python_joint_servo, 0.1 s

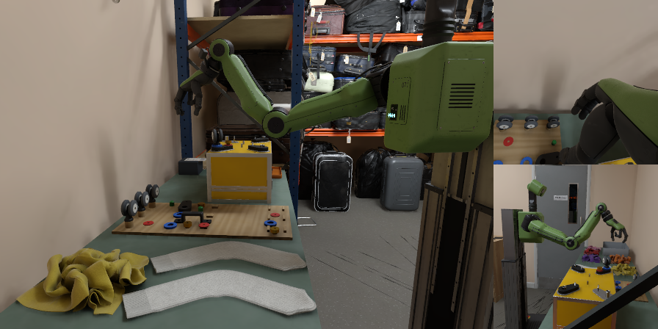R joints 65 17 83 -111 30, 665 -316 358, 12 15 -98, 78 -63 0, 56, tips 15 12 124, 24 82 125, 7 83 125, -10 40 66. Torso joints 710. Base. Camera 567 716 391, -9 -97 -20, -100 9 0
arm.servo_j([1.133, 0.301, 1.443, -1.930, 0.516])
arm.gripper.move(0.056)
arm.move_thumb(0.015, 0.012, 0.124)
arm.move_index(0.024, 0.082, 0.125)
arm.move_middle(0.007, 0.083, 0.125)
arm.move_ring(-0.010, 0.040, 0.066)
torso.move(0.710)
base.move(0.000, 0.000, 0.000)

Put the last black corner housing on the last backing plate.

arm.servo_j([1.123, 0.299, 1.431, -1.909, 0.494])
arm.gripper.move(0.055)
arm.move_index(0.024, 0.083, 0.125)
